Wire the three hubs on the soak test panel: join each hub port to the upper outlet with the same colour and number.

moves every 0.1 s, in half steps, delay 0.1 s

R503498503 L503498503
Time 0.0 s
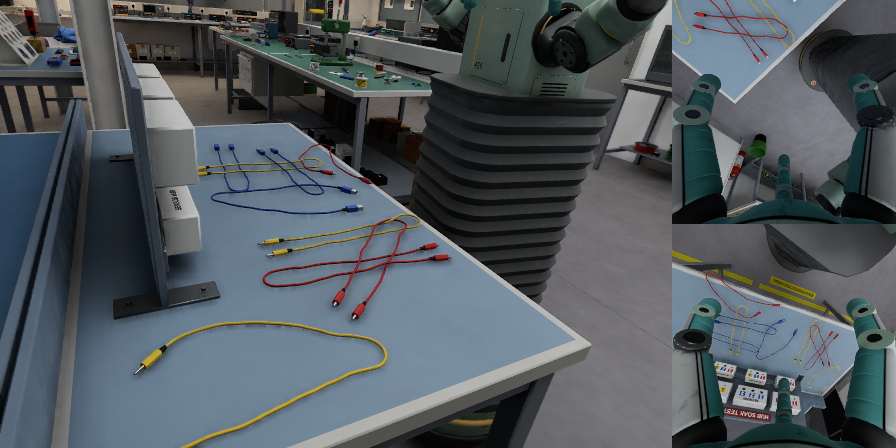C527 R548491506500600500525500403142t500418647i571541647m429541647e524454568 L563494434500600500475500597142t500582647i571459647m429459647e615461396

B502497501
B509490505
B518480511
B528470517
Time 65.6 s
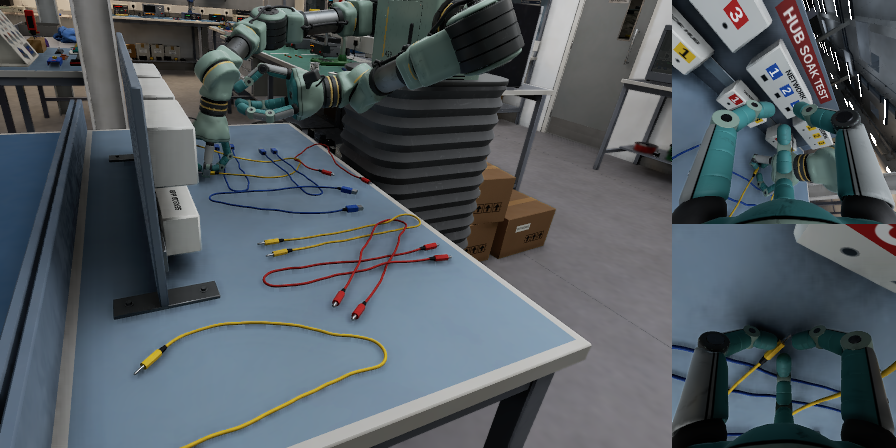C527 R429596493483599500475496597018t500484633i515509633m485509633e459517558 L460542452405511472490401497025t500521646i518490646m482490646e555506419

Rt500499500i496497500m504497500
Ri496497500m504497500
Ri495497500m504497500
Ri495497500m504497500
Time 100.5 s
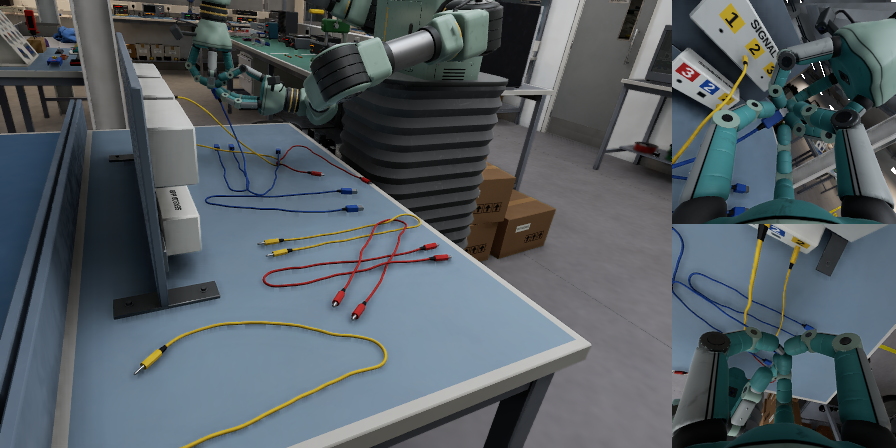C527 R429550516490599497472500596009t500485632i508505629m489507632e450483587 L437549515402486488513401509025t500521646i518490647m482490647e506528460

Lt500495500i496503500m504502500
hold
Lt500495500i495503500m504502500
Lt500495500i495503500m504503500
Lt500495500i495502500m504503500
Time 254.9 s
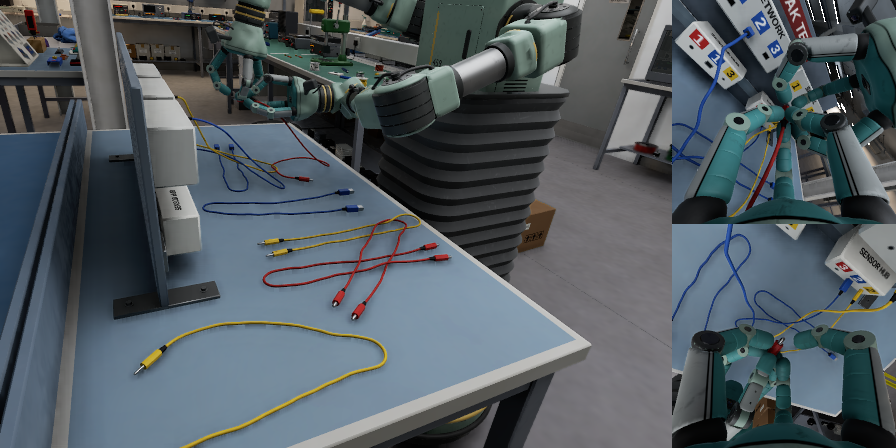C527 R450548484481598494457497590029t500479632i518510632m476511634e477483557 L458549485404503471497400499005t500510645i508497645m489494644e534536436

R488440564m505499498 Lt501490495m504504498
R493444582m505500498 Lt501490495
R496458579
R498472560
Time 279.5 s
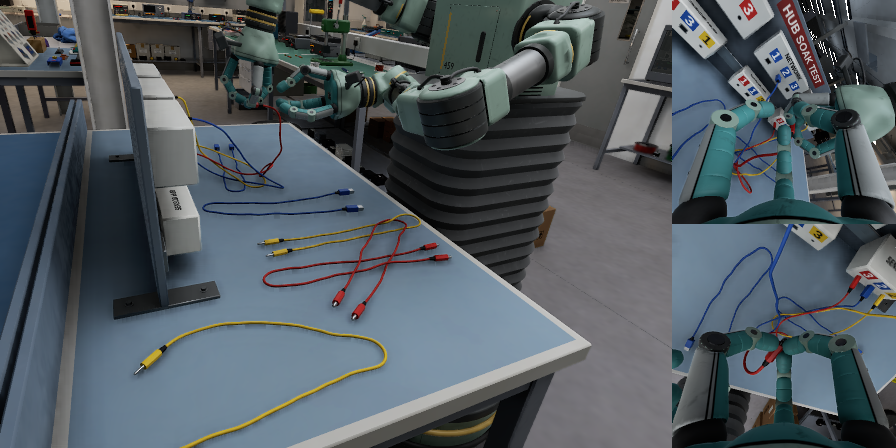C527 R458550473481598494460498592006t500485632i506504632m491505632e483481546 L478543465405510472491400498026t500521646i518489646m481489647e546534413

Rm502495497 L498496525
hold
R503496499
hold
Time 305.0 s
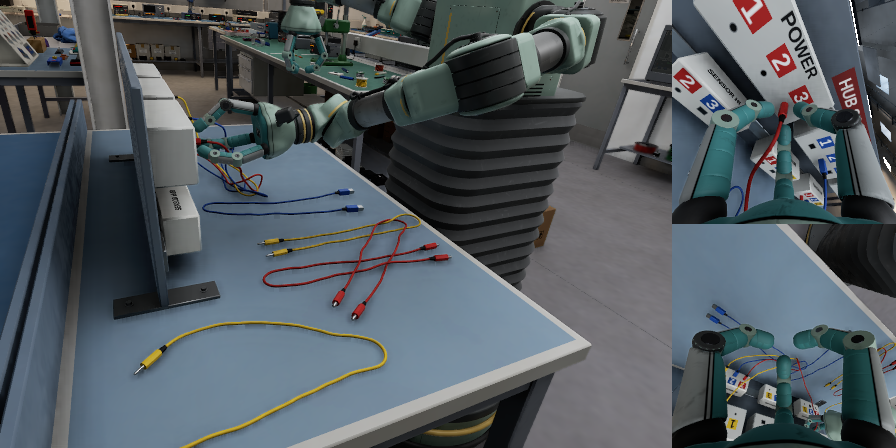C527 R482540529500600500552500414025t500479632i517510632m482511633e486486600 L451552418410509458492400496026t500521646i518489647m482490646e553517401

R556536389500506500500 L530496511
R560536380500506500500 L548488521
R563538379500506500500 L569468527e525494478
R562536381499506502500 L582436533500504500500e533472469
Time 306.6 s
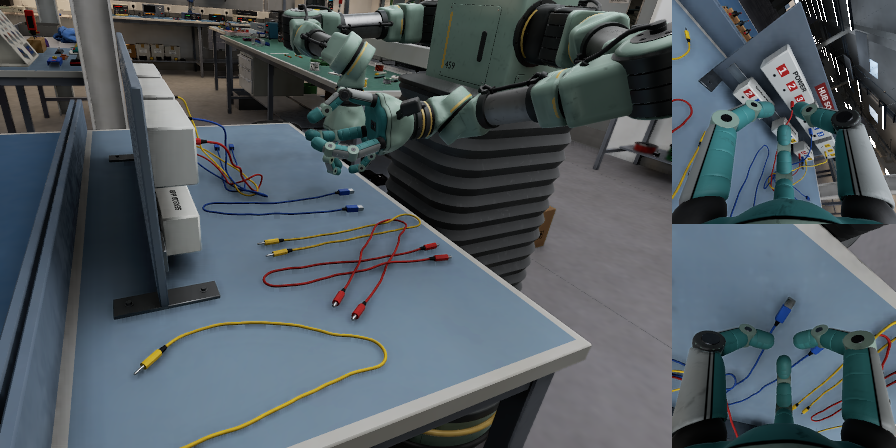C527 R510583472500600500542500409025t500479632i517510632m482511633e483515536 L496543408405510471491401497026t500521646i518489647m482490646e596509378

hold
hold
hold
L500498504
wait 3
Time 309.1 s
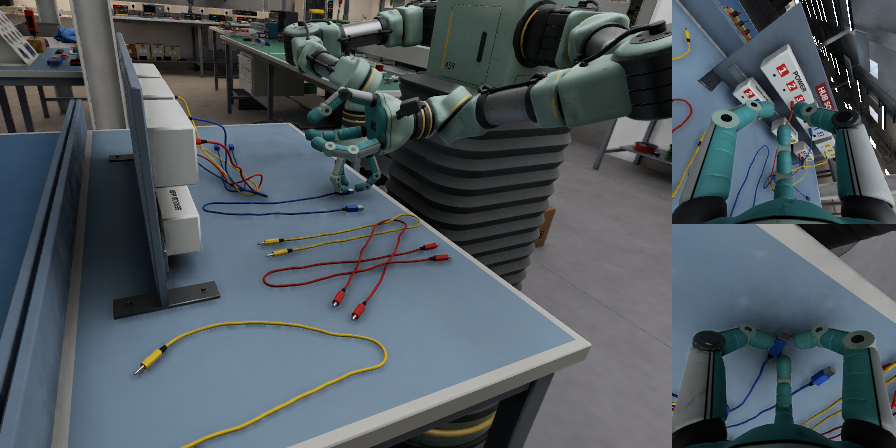C527 R515594476499600500540500408025t500479632i517510632m482511633e484523537 L496543408405510471491401496026t500521646i518489647m482490646e596510378

R501508503
hold
hold
hold
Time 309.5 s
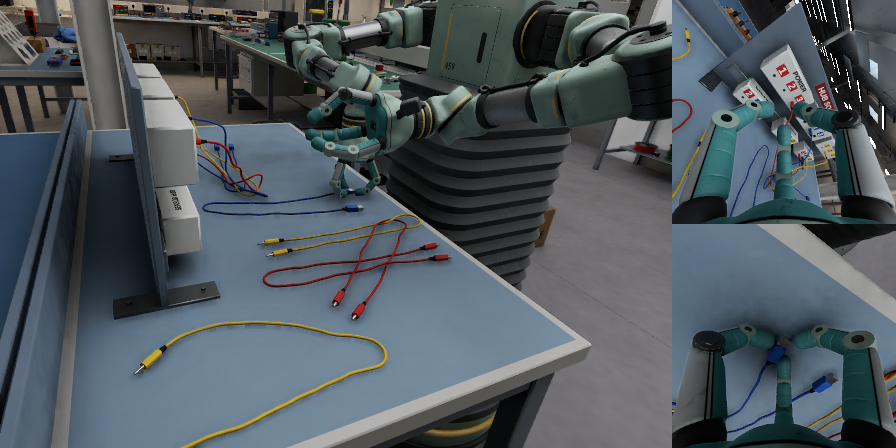C527 R515596476500600500540500408025t500479632i517510632m482511633e484525537 L496543408405510471491401496026t500521646i518489647m482490646e596510378

R501498503t500503501i496498500m504498500
Rm505497500
R501500503t500504500i496498500
Rt500499500i496497500m505497500
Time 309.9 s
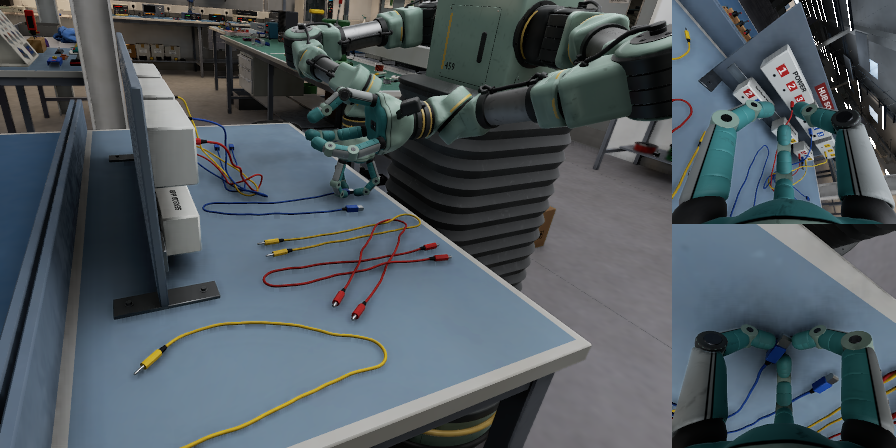C527 R515597476500600500540500408020t500481633i515509633m484509633e484525537 L496543408405510471491401496026t500521646i518489647m482490646e596510378

Rt500501498i498498498m503498498
Rt500505497i495496496m506496496
Rt500509495i492495493m508495493
Rm508494493
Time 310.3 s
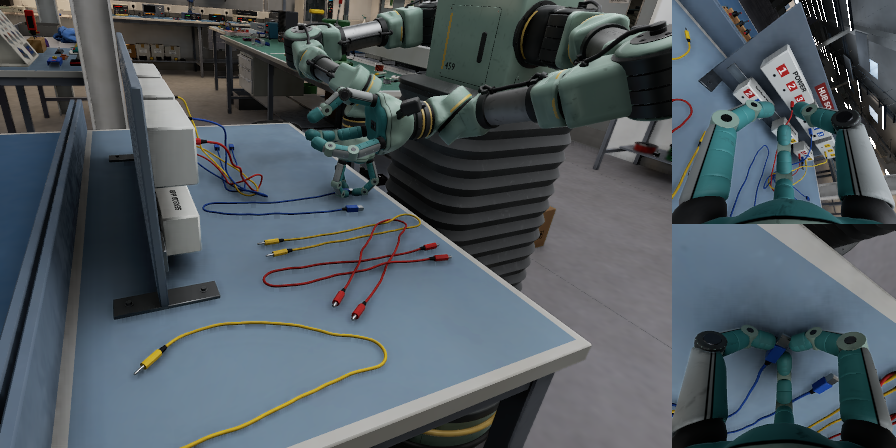C527 R515597476500600500540500408015t500482632i512507631m487508632e484525537 L496543408405510471491401496026t500521646i518489647m482490646e596510378

Rt500509496i494495496m507493494
Rm504492496
Ri497494497m502492497
Rt500508496
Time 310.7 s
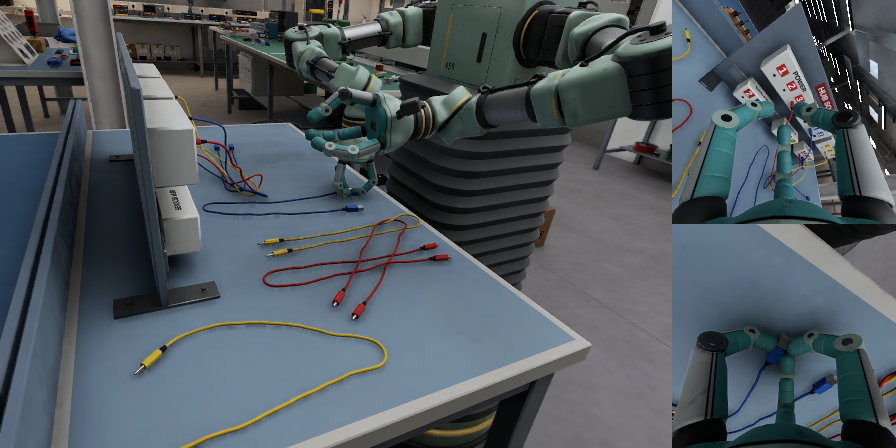C527 R515597476500600500540500408010t500483632i508507630m492509630e484525537 L496543408405510471491401496026t500521646i518489647m482490646e596510378

hold
Rt500508495m501491497
R501496503
R501492503
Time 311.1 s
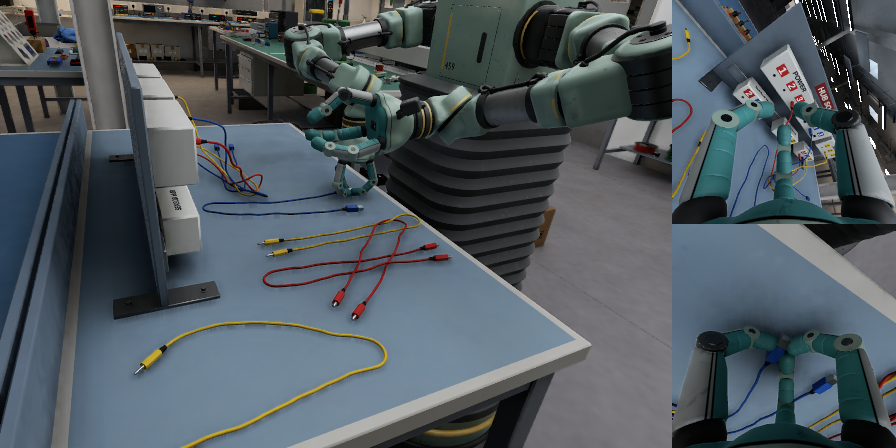C527 R515597476500600500540500408010t500483632i508507630m492508630e484525537 L496543408405510471491401496026t500521646i518489647m482490646e596510378

R501484503
R501464503i498493497m500490497
R501440503
R501408503
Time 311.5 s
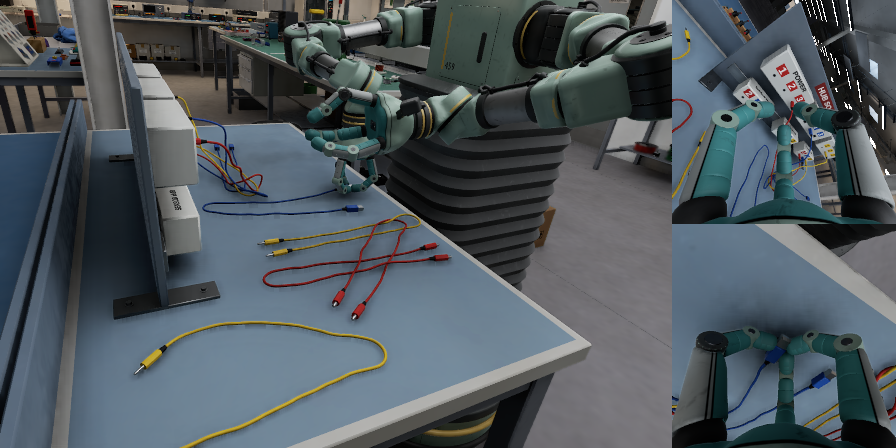C527 R515593476500600500540500408010t500483632i508506630m492508630e484524537 L496543408405510471491401496026t500521646i518489647m482490646e596510378

R497382503
R486374503500494500500
R471382503500482500500
R461412500500452500500
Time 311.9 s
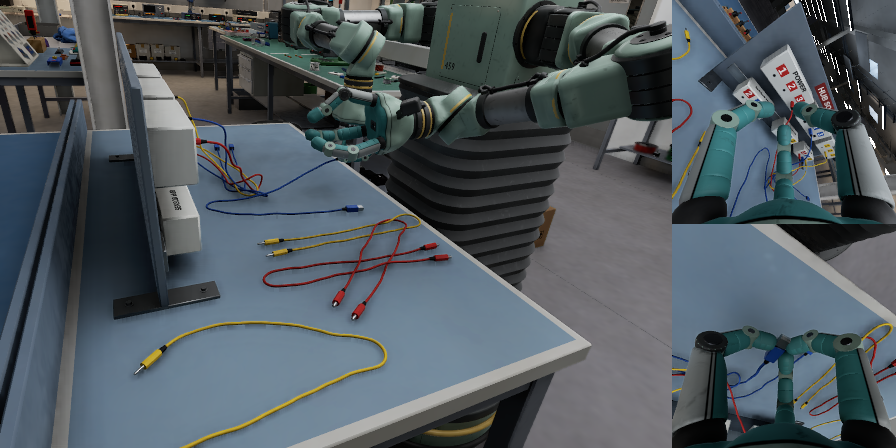C527 R514574476499600500542500409010t500482632i508506630m491508630e482511537 L496543408405510471491400496026t500521646i518489647m482490646e596510378

R456438501499424502500
R452462501501404503500t500510494i499493497m500490497
R447470501500398504500
R441476501502398505500
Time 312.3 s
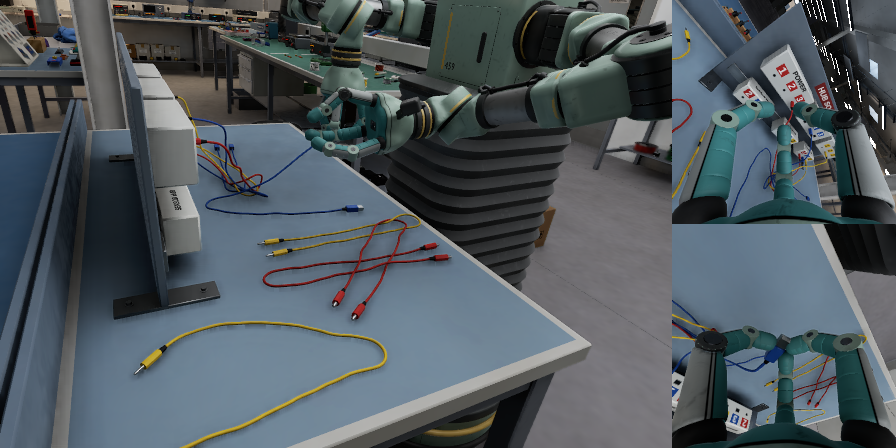C527 R506563475499600500577501436010t500482632i509506630m491507631e481499540 L496543408405510471491401497026t500521646i518489647m482490646e596510378

R436478501502398505500
R435480500503396503500
R433480499503396503500
R435480500503396503500i500493498m500491498
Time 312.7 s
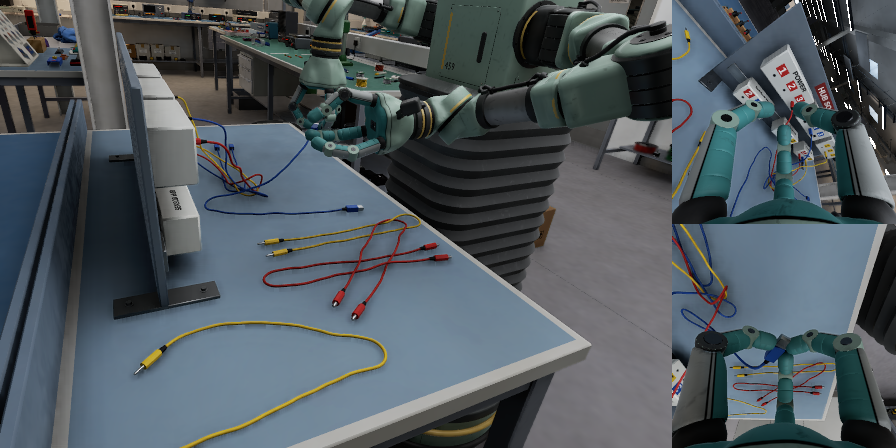C527 R494560475497600499600503493010t500482632i509506630m491507631e481491543 L496543408405510471491401496026t500521646i518489647m482490646e596510378

R435478500502396505500 L499496506
R435478500502396505500 L494496524
R434480502504396506500 L488496547
R434480502504398506500 L477496584
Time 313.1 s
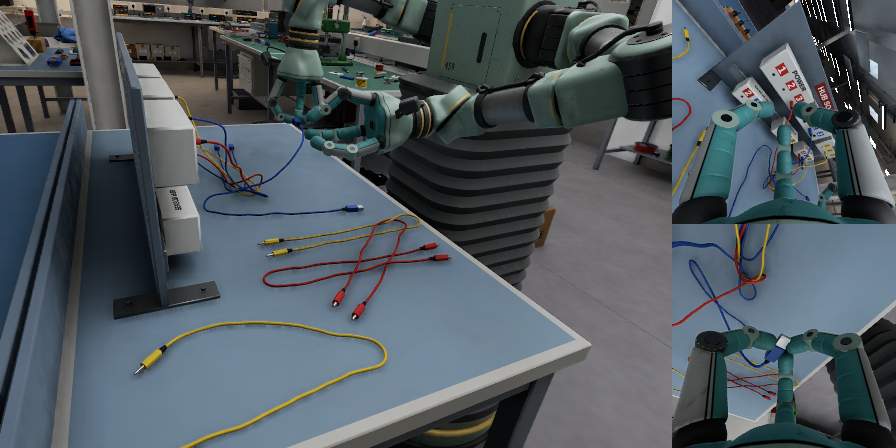C527 R483557474495600498584505553011t500482632i509506631m491507631e482486545 L495543410405510471491401496026t500521646i518489647m482490646e595510378

R434480502506398507500 L470496611e387534541
R435478500507396505500 L463496632e366544558
R435480500507398505500 L460496638e364552572
R441482501507404505500 L462496638e374562581
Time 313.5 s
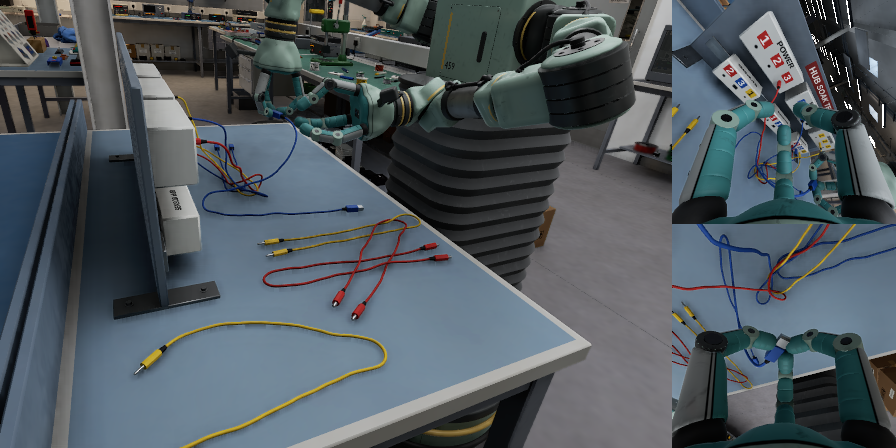C527 R470553474493600498537504593011t500482632i509506631m491507631e483482544 L490543429405510471491401496026t500521646i518489647m482490646e578515384

R447484501506412507500 L464496635499500502500e384566592
R456482501504426506500 L464494635e394566600
R464486502505440504500 L465494633e404562607
R476490500503460503500 L468494621e419550602
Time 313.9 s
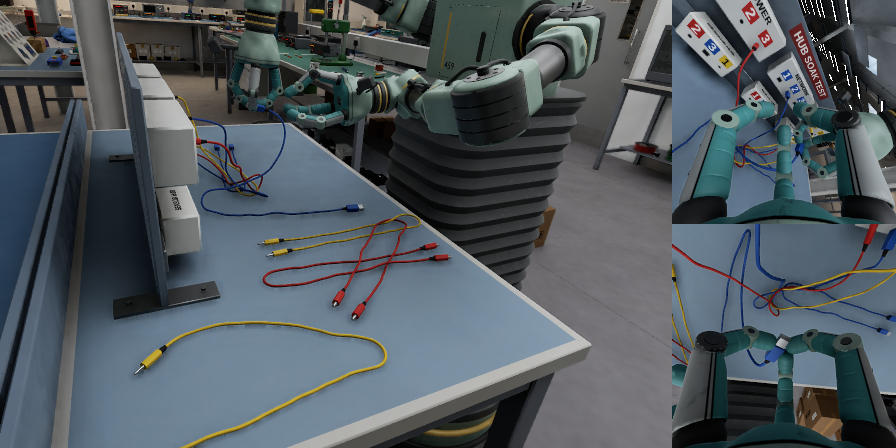C527 R461551473491600497487502599011t500482632i509506631m491507631e484481543 L483542452405510471491400497026t500521646i518489647m482490646e557527400

R487494501501474503500 L473496604
R495494502 L481496575
R501496503500494500500 L488496549
L496496524
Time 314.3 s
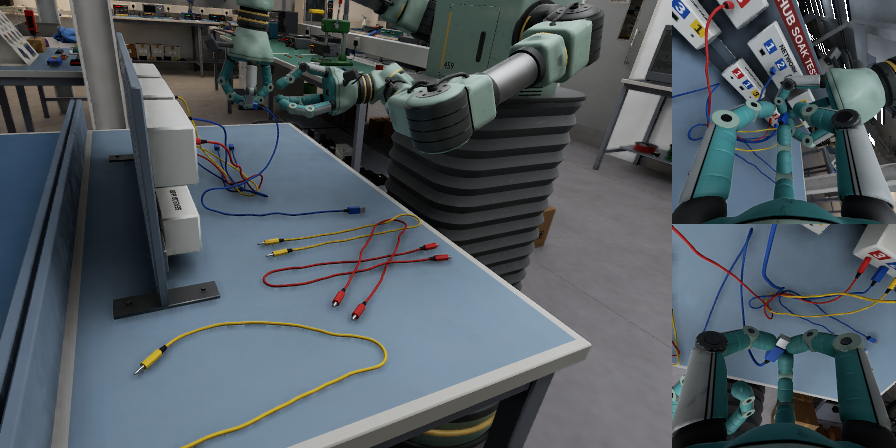C527 R458550474490599497472500596011t500482632i509506631m491507631e484480542 L477542469405510471491400497026t500521646i518489647m482490646e544536417

hold
R503498499
Rt500511493m500491497
hold
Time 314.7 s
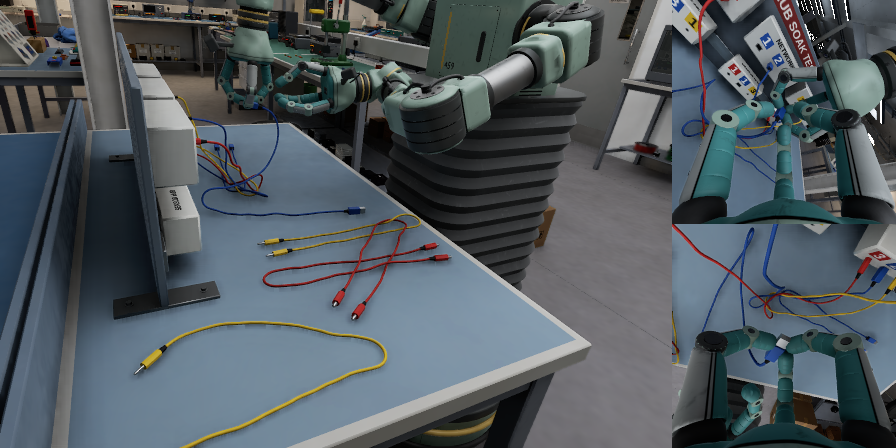C527 R458550473490599497471500596011t500482632i509506631m491507631e484480542 L477542471405509471491400497026t500521646i518489647m482490646e543537420

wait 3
R504496500 L503498499
hold
hold
R504498502
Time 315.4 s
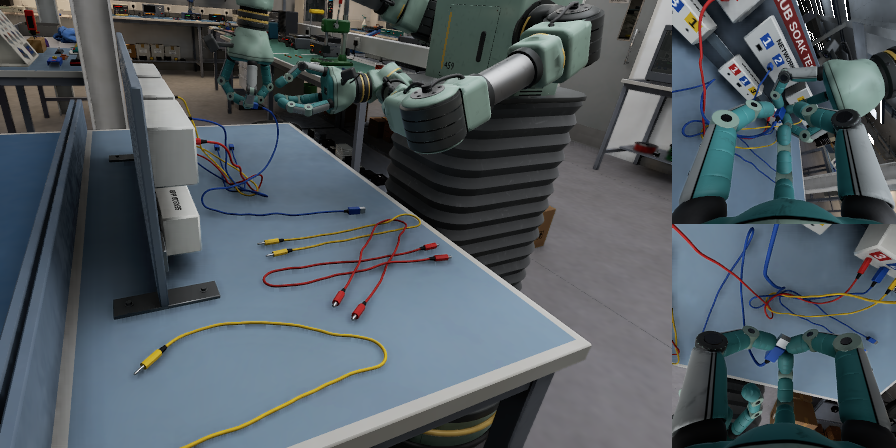C527 R458550473490599497471500596011t500482632i509506631m491507631e484480542 L477542471405509471491400497026t500521646i518489647m482490646e543537420

R504498502
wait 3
L497502512497502503500
L491508522496504505500
L478522525492504508500
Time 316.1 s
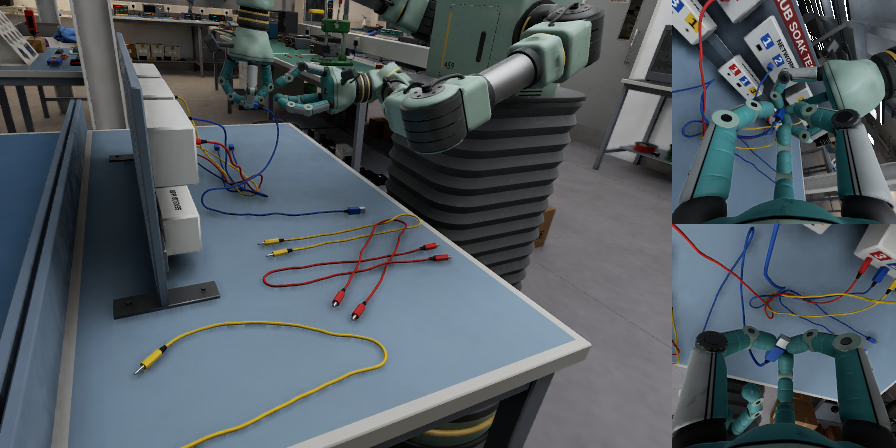C527 R458550473490599497471500596011t500482632i509506631m491507631e484480542 L477542471405509471491400497026t500521646i518489647m482490646e543537420

L469532521491506507500
L463532510491504507500
L463522499
L466510494497502503500
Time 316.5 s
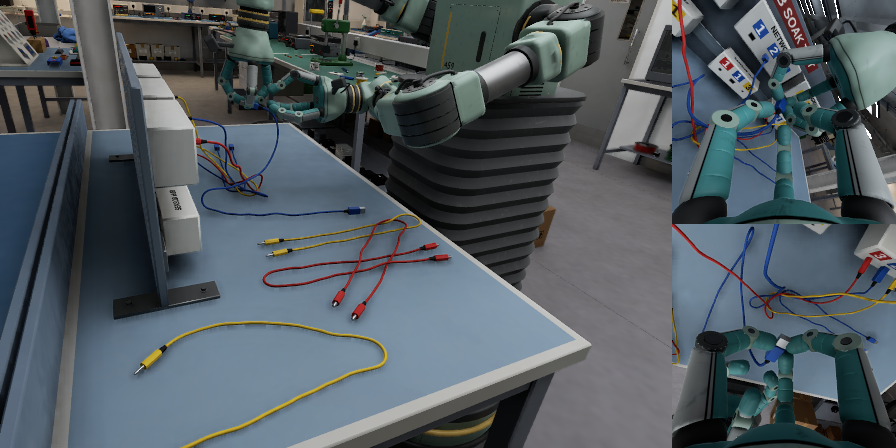C527 R458550473490599497471500596011t500482632i509506631m491507631e484480542 L471547475404504474496400503026t500521646i518489647m482490646e540535423

L471502492e489470500
L480496496e489472500
L488496497
hold
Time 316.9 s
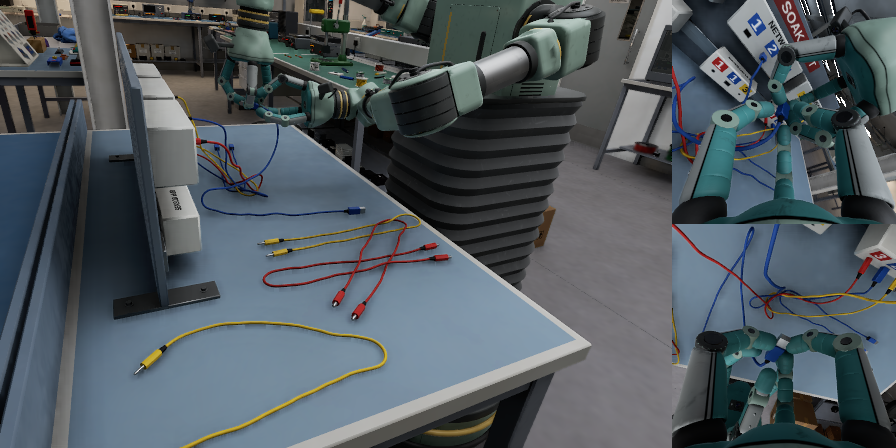C527 R458550473490599497471500596011t500482632i509506631m491507631e484480542 L465549474403502474497400504026t500521646i518489647m482490646e538531423

L500496500
L502496501
hold
hold
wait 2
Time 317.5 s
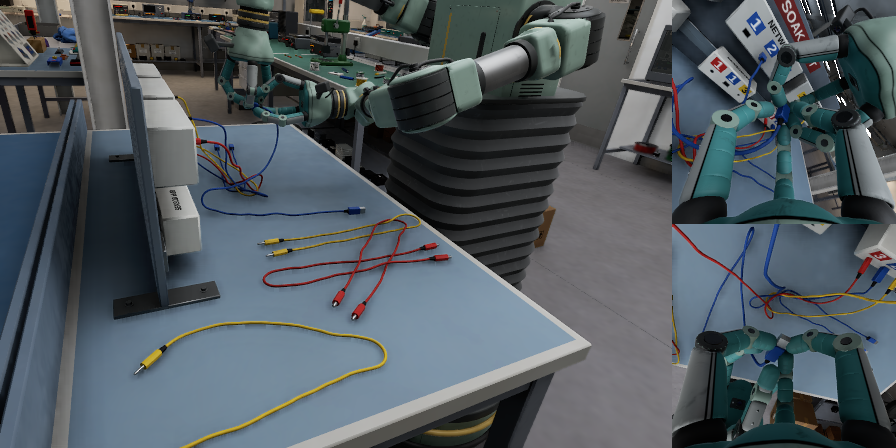C527 R458550473490599497471500596011t500482632i509506631m491508631e484480542 L465549474403502474497400504026t500521646i518489647m482490646e538530423

Lt500496500i496503500m504502500
hold
Lt500496500i496503500m504502500
Lt500496500i495503500m504503500
Lt500496501i495503500m504503500
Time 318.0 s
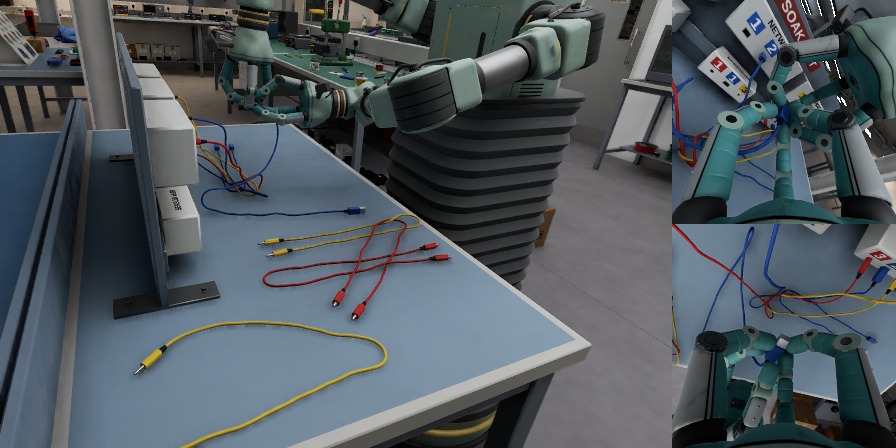C527 R458550473490599497471500596011t500482632i509506631m491508631e484480542 L465549474403502474497400504018t500516646i515492647m485491647e538531423

Lt500496501i499500500m505503500
Lt500495500m501501499
Lt500494500m501501499
Lt500494500
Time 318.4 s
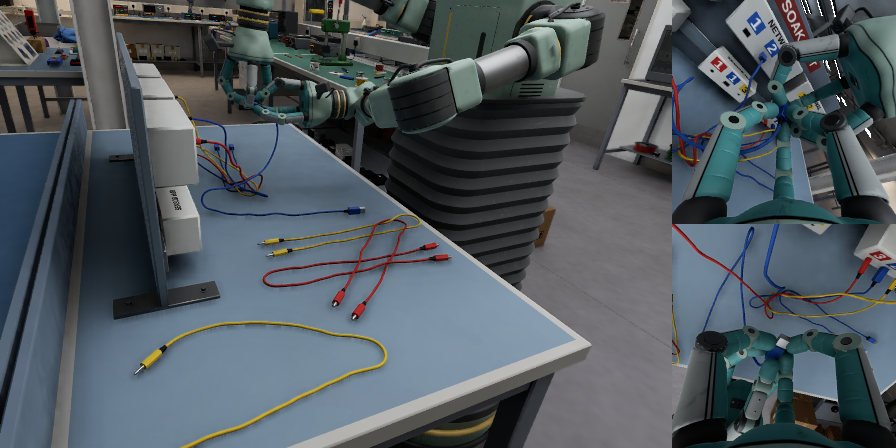C527 R458550473491599497471500596011t500482632i509506631m491507631e484480542 L465549474403502474497400504013t500511647i514492648m486492647e538531423

Lt500499499i497501499m502502499
Lt500495496i490506495m509506495
Lt500490494i484510491m516510491
Lt500487492i481511488m519512488
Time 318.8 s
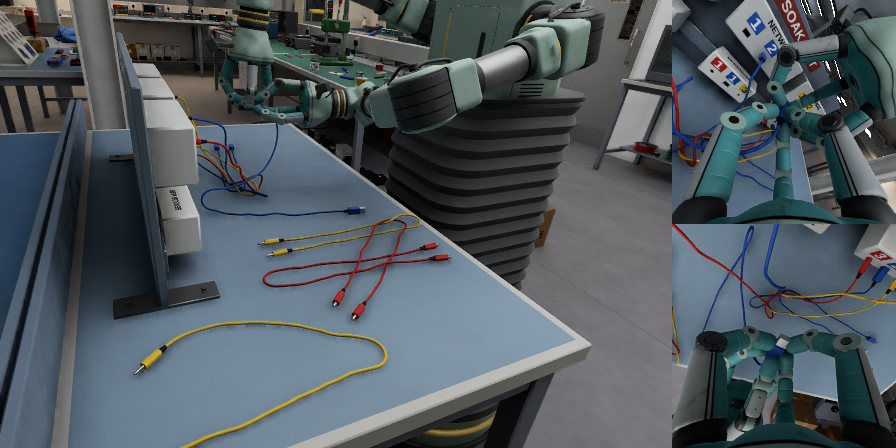C527 R458550473491600497471500596011t500482632i509506631m491508631e484480542 L465549474403502474497400504010t500508646i513493647m487491647e538531423

hold
Lt500488493i482509489
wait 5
Rt500506497i500497499m500497499
Rt500501500i499500500m500500501
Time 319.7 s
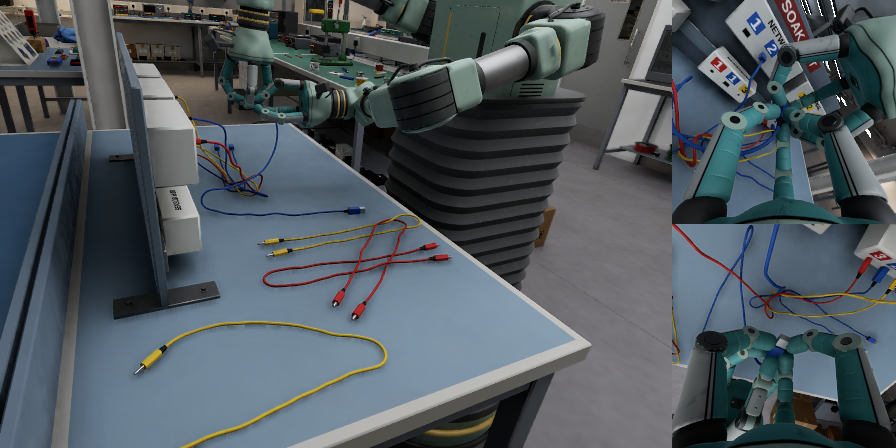C527 R458550473490599497471500596010t500482632i509506631m491508631e484480542 L465549474403502474497400504008t500507645i512494646m488492646e538530423

Rt500498500i501501500m499501500
Rt500497500i503501500m497501500
Rt500496499i504501500m495502500 Lt500489494i481508489
Rt500496500i505501500m495502501
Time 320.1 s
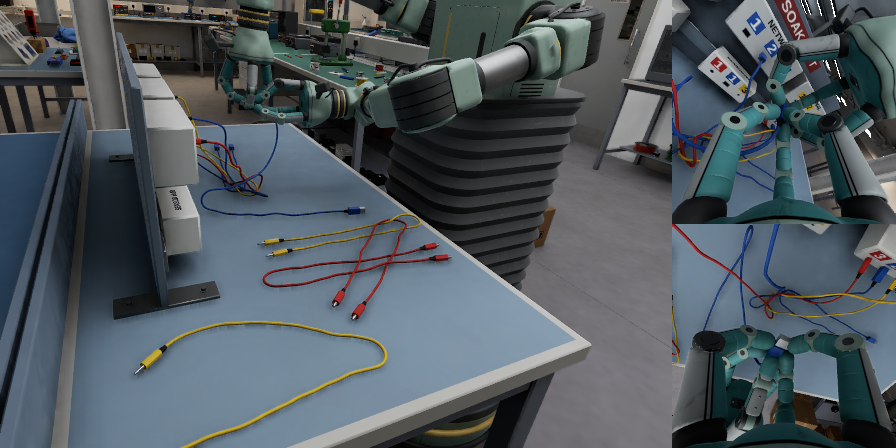C527 R458550473490599497471500596014t500480633i510507631m491508631e484480542 L465549474403502474497400504007t500507645i512494646m488492646e538530423

Rt500498500m495503501
Rt500501500m495503502
Rm494503502
hold
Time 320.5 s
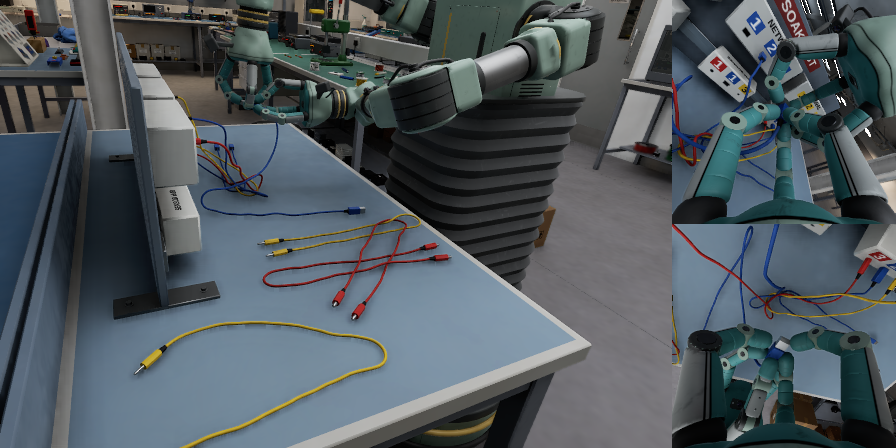C527 R458550473490599497471500596019t500478632i514508631m489509630e484480542 L465549474403502475497400504007t500507645i512493646m487493646e538531423

Rm494503503
Rm495502503
R502496501m495502503
R499492502
R492486503m495501503
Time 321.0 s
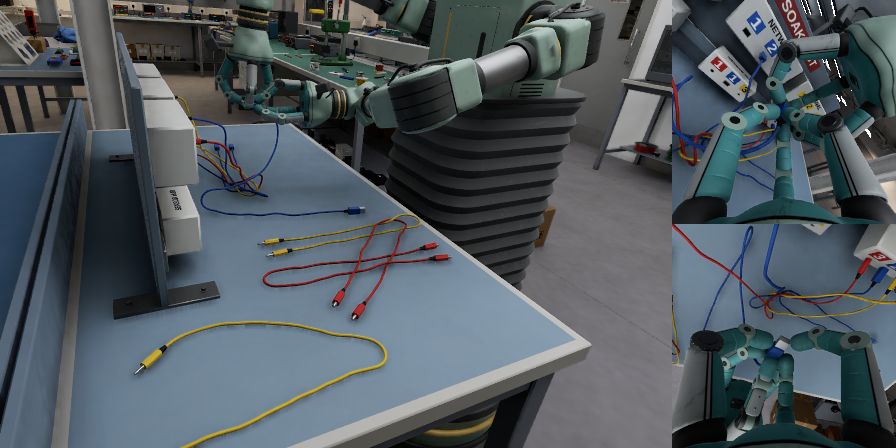C527 R458550473491600497471500596021t500478632i514508631m486511631e484480542 L465549474403502475497400504007t500507645i512493646m488492646e538531423

R487478505
R483464519m498500501
R486446542i502502500m499500499
R491438566i503502501m500499499
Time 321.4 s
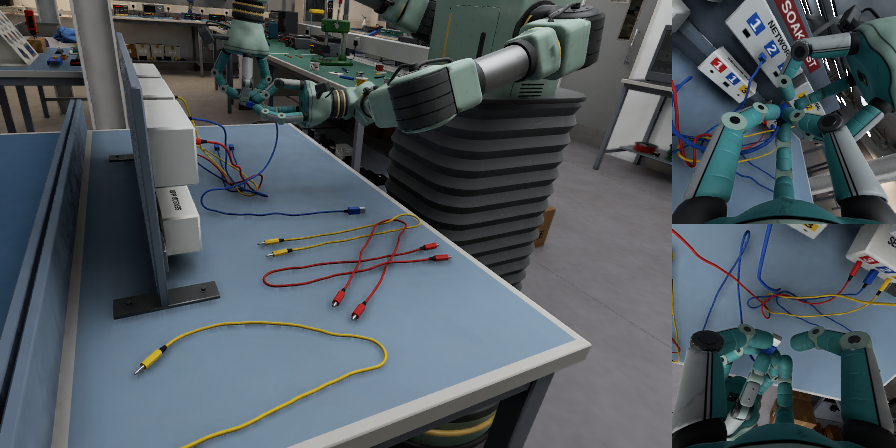C527 R455546475491600497471500596024t500478632i515508631m482512633e484479542 L465548474403502474497400504007t500507645i512493646m488493646e538530423

R499442582 Lm519509489
R504458578i502501501
R504472561
R504484537
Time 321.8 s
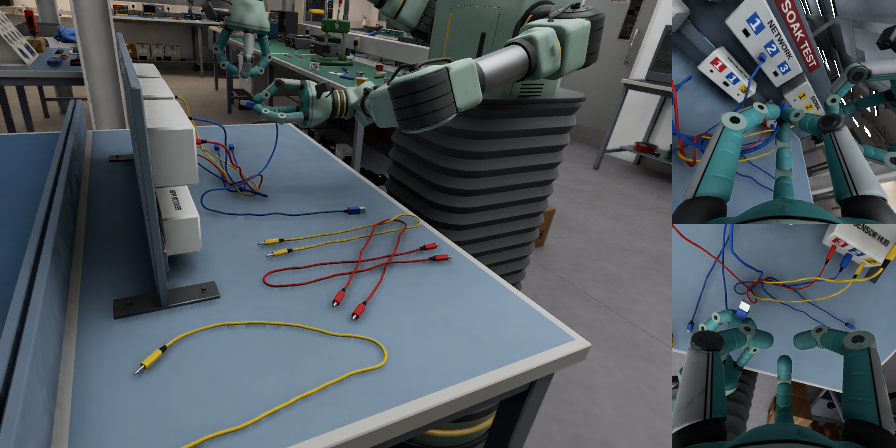C527 R454537488490599496471501596026t500478632i517510632m482511632e484472555 L465548474403502474497400504007t500507645i512493646m488492646e538530423

hold
hold
hold
hold
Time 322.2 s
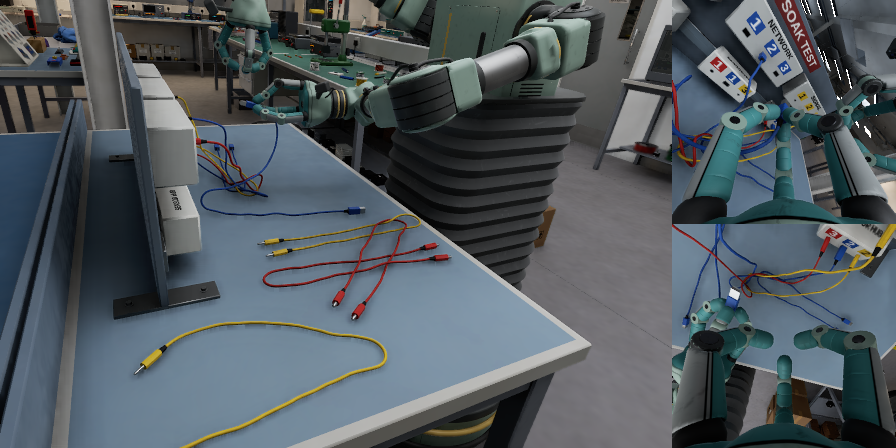C527 R454536491490599497471500596026t500478632i518510632m482511632e484471559 L465549474403502474497400504007t500507645i512493646m488492646e538530423

hold
R508496508500516500500
R512498518498534499500 L504498500
R521498533495562496500 L506504496502496496500
R527500544493582495500 L513512490504492491500
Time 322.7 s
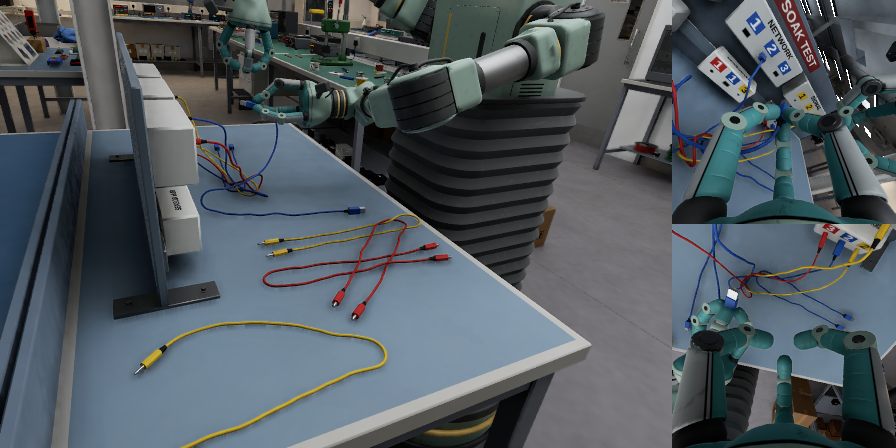C527 R455536492490600497479501598026t500478632i518510632m482511632e484471560 L465549474403502474497400504007t500507645i512493646m488492646e538530423

R531500550493598495500 L519528482508484482500
R532502553493602495500 L522544475509478473500
R534500552493604495500 L511564465510476472500
R534500552493602495500 L493578460508478475500e508528508
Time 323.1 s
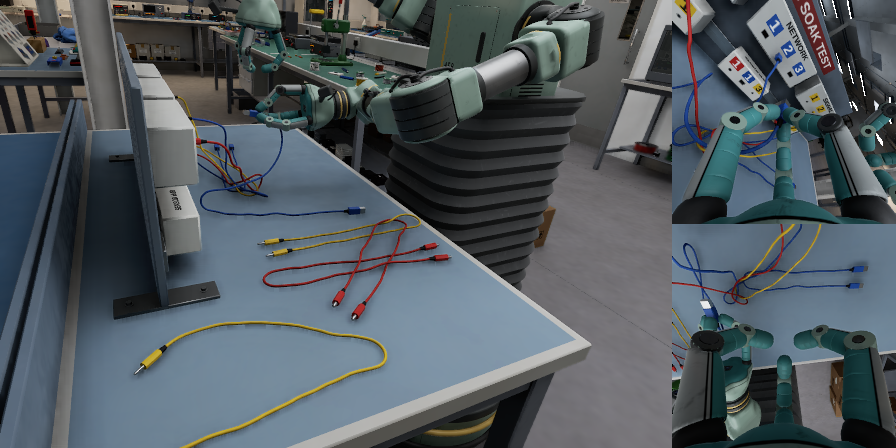C527 R459536500492600498532504595026t500478632i518510632m482511632e484471569 L467553471406512467487401500007t500507645i512493646m488492646e540536423

R532500551495602496500 L464588456506486485500t500490494i480508488e499504508
R531502550496602494500 L439590459503492493500e488488512
R532502551496604494500 L424580459e482480516
R532502551496604494500 L421564462
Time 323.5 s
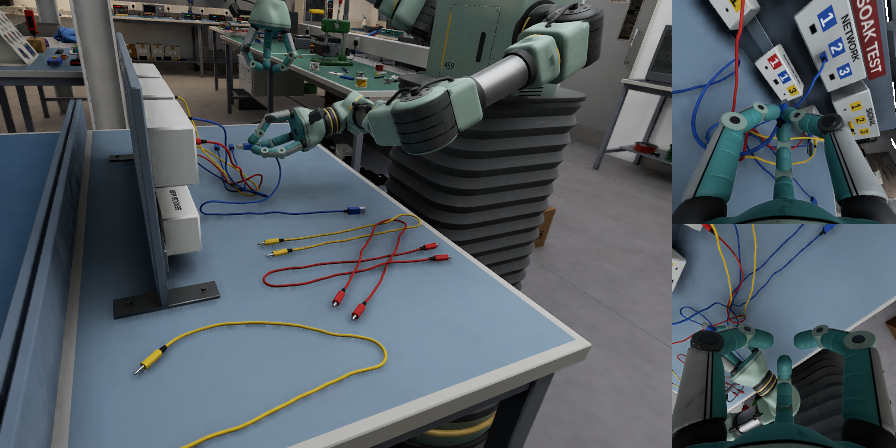C527 R465537510494600499581506558026t500478632i518510632m482511632e484472579 L462569464412524459477403494007t500507645i512493646m488492646e540539425

R532500553497604497500 L428540465
R532500553497602497500 L438524471
R534500552497602497500 L451512477
R535500550498602495500 L462508482t500488493i482510489m518511489
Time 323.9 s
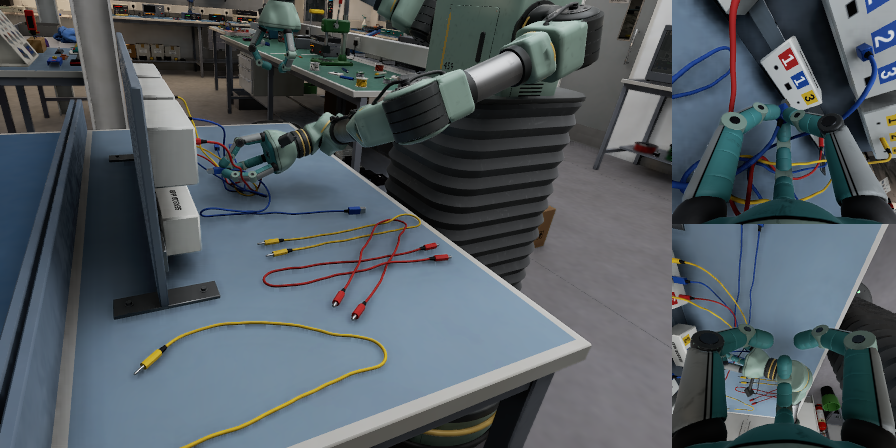C527 R470538519496600499600504499026t500478632i518510632m482511632e485475589 L449579457412524458477403494007t500507645i512493646m488492646e537536429

R533500549500604496500 L476506485
R531500548500602496500 L486502492
R529502545502592496500 L493500495
R525500539501578498500
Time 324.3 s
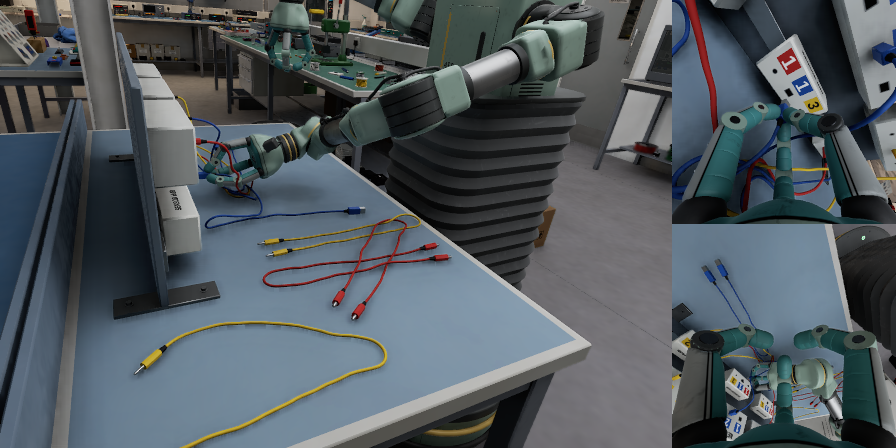C527 R475538528498600500580501440026t500478632i518510632m482511632e487478598 L443580454412524458476403494007t500507645i512494646m488493646e536535431

R519500528501556498500
R514498517501536498500e505502513
R509498508501518498500
hold
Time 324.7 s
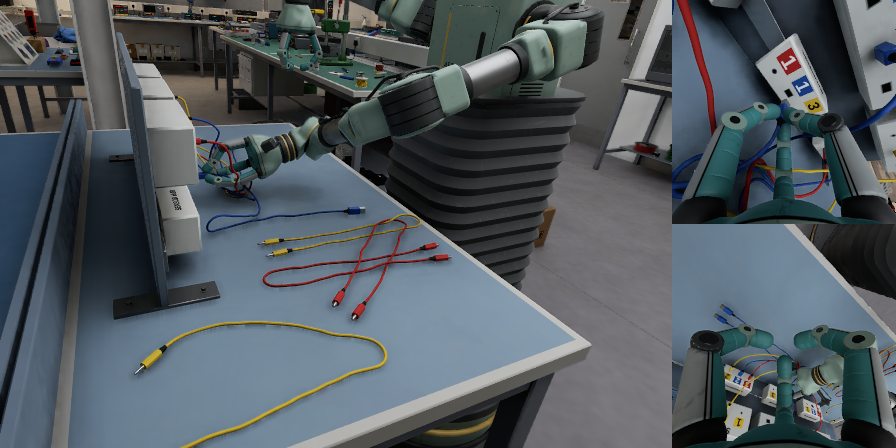C527 R478539534500600500551500414026t500478632i518510632m482511632e489481603 L442580454412524458476403494007t500507645i512494646m488493646e536535431

R503498499500502500500
hold
hold
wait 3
R503496497 L505496498
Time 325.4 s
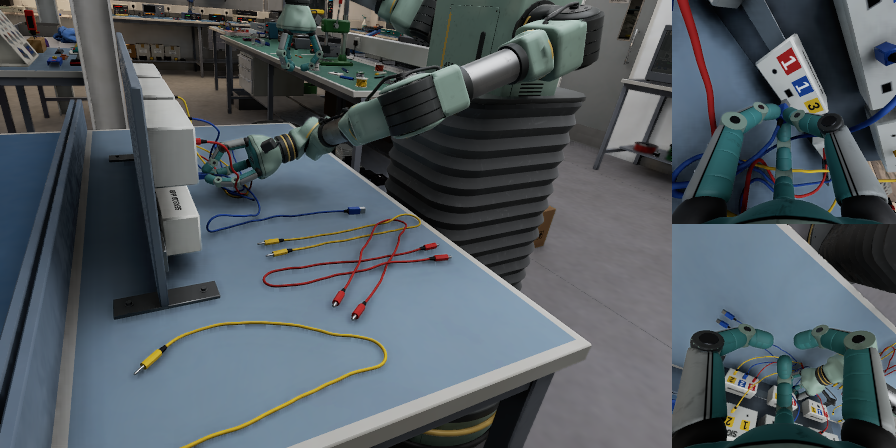C527 R478539535500600500548500412026t500478632i518510632m482511632e489480604 L442580454412524458476403494007t500507645i512494646m488493646e536535431

R504496495
hold
hold
hold
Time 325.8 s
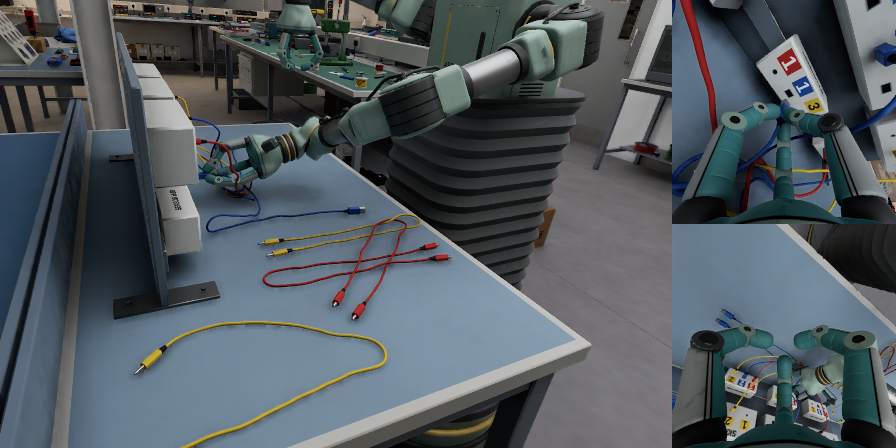C527 R479539534500600500548500412026t500478632i518510632m482511632e489480603 L442580454412524458476403493007t500507645i512494646m488493646e536535431

hold
L493498495
L485498489
L478496486
L478496486
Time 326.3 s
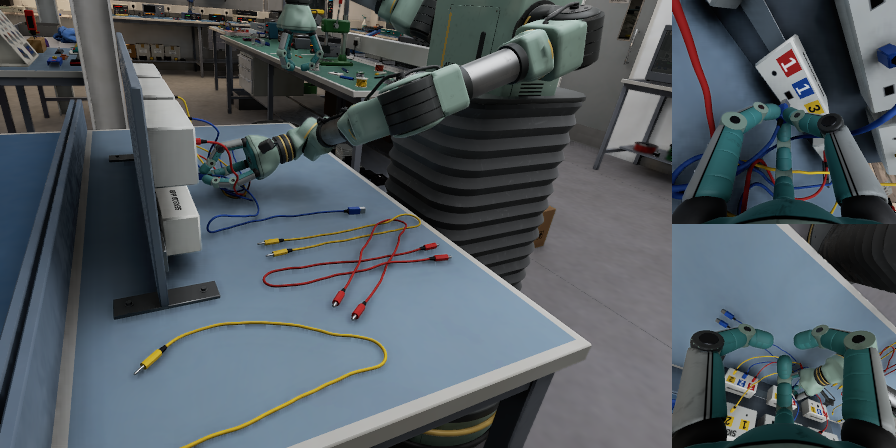C527 R479539534500600500548500413026t500478632i518510632m482511632e489480603 L441581453412524458476403494007t500507645i512494646m488493646e535535431

L482496490
L486498492
L490496493500502500500
L492496492
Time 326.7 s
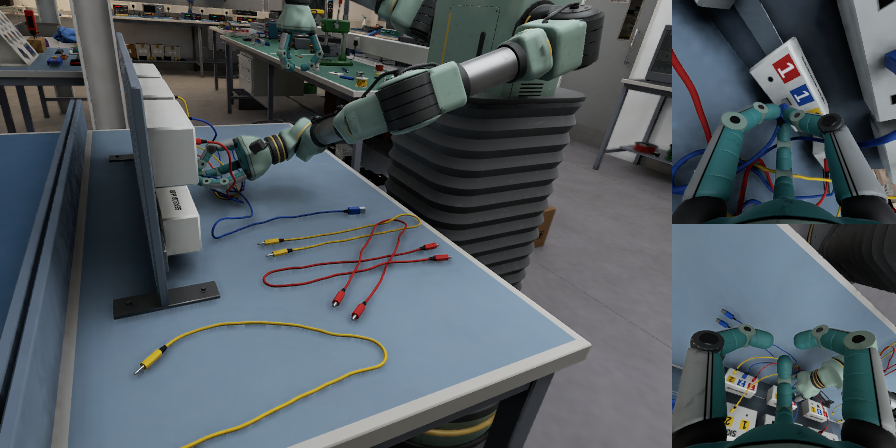C527 R479539534500600500548500413026t500478632i518510632m482511632e489480603 L437581451412524458476403494007t500507645i512494646m488493646e534534433

L494496493
L495496491499502502500
hold
L498496495
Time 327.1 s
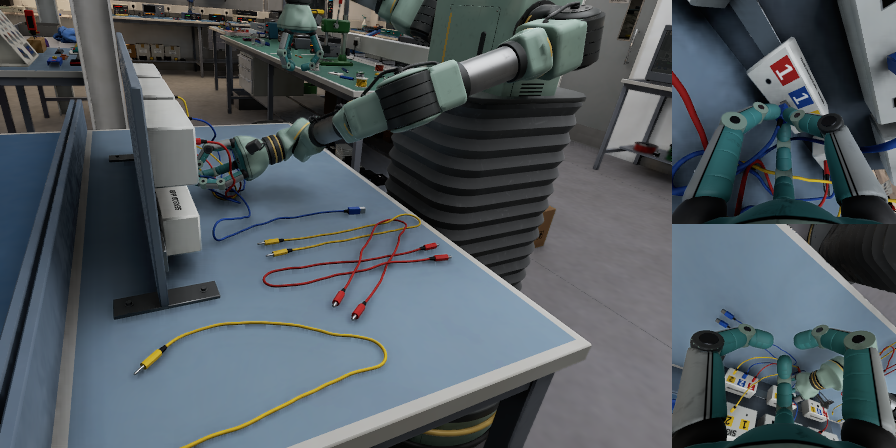C527 R479539534500600500548500412026t500478632i518510632m482511632e489480603 L436580451412524460476403494007t500507645i512494646m488493646e534533433

hold
hold
hold
L496496494
L491496492
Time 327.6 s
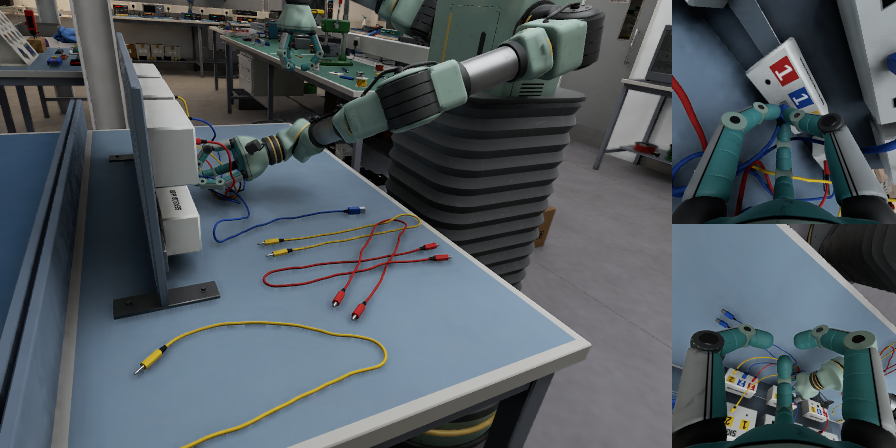C527 R479539534500600500548500412026t500478632i518510632m482511632e489480603 L436580451411524460477403494007t500507645i512494646m488493646e534533433

L486494487
L482494486e492490514
L483494484
L488494488
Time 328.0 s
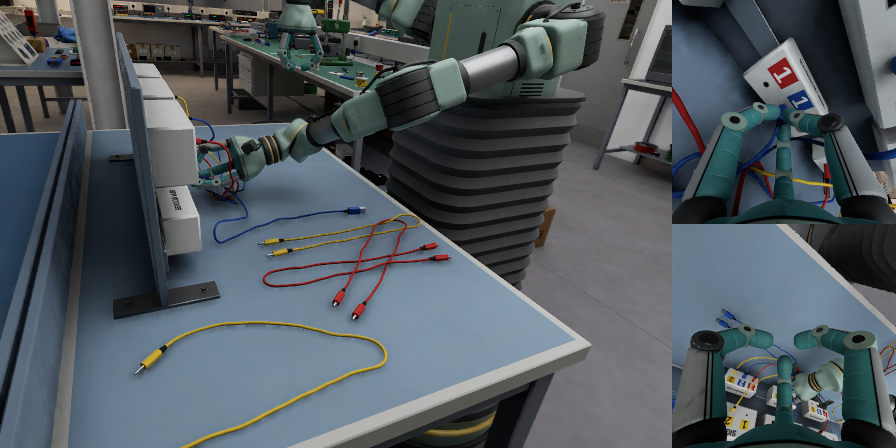C527 R479539534500600500548500413026t500478632i518510632m482511632e489480603 L434580450411524460476403494006t500506645i512493646m488493646e534533433

hold
hold
hold
L495496491
L502498496
